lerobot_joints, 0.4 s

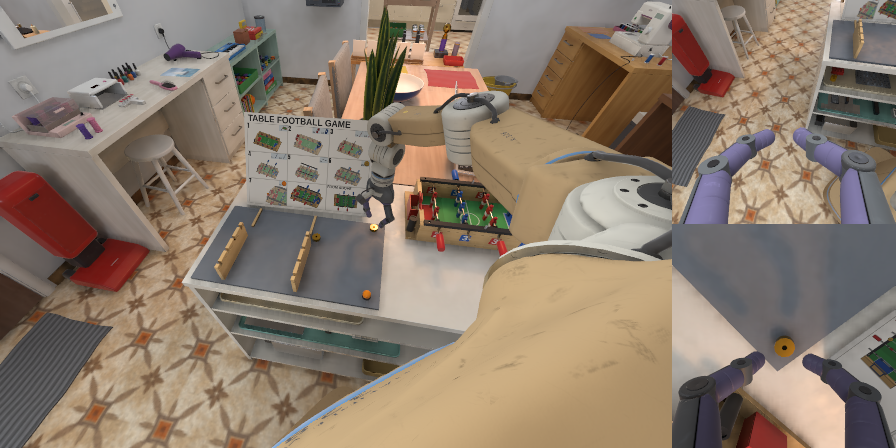R joints 77 47 -102 50 -67 7 98, 424 -500 63, 0 0 -100, 100 -4 0, 36, tips 0 -27 146, 0 26 146. L joints -9 58 22 115 -65 -5 153, 407 382 216, 63 -44 -64, -57 -82 0, 17, tips 0 17 146, 0 -17 146. Torso joints 537. Base. Head -40 48. Camera 79 -51 655, 51 -43 -74, -64 -77 0
{"right_j1.pos": 77.1, "right_j2.pos": 46.8, "right_j3.pos": -101.7, "right_j4.pos": 50.0, "right_j5.pos": -67.0, "right_j6.pos": 6.5, "right_j7.pos": 97.9, "right_grip.pos": 29, "right_thumb_x.pos": 0.0, "right_thumb_y.pos": -26.8, "right_thumb_z.pos": 145.6, "right_index_x.pos": 0.0, "right_index_y.pos": 26.0, "right_index_z.pos": 146.3, "left_j1.pos": -9.3, "left_j2.pos": 57.7, "left_j3.pos": 22.3, "left_j4.pos": 115.1, "left_j5.pos": -65.1, "left_j6.pos": -5.5, "left_j7.pos": 152.5, "left_grip.pos": 14, "left_thumb_x.pos": 0.0, "left_thumb_y.pos": 17.1, "left_thumb_z.pos": 145.9, "left_index_x.pos": 0.0, "left_index_y.pos": -16.5, "left_index_z.pos": 146.4, "t1.pos": 536.8, "forward.pos": 0.0, "left.pos": 0.0, "turn_left.pos": 0.0, "pan.pos": -40.1, "tilt.pos": 48.0}

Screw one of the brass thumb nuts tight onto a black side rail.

{"right_j1.pos": 74.9, "right_j2.pos": 45.2, "right_j3.pos": -102.1, "right_j4.pos": 46.8, "right_j5.pos": -64.8, "right_j6.pos": 7.5, "right_j7.pos": 96.9, "right_grip.pos": 29, "right_thumb_x.pos": 0.0, "right_thumb_y.pos": -26.9, "right_thumb_z.pos": 145.6, "right_index_x.pos": 0.0, "right_index_y.pos": 26.1, "right_index_z.pos": 146.2, "left_j1.pos": -9.2, "left_j2.pos": 57.7, "left_j3.pos": 22.2, "left_j4.pos": 115.0, "left_j5.pos": -65.0, "left_j6.pos": -5.5, "left_j7.pos": 152.5, "left_grip.pos": 14, "left_thumb_x.pos": 0.0, "left_thumb_y.pos": 17.3, "left_thumb_z.pos": 145.9, "left_index_x.pos": 0.0, "left_index_y.pos": -16.8, "left_index_z.pos": 146.5, "t1.pos": 536.8, "forward.pos": -0.1, "left.pos": -0.1, "turn_left.pos": 0.0, "pan.pos": -40.0, "tilt.pos": 48.0}
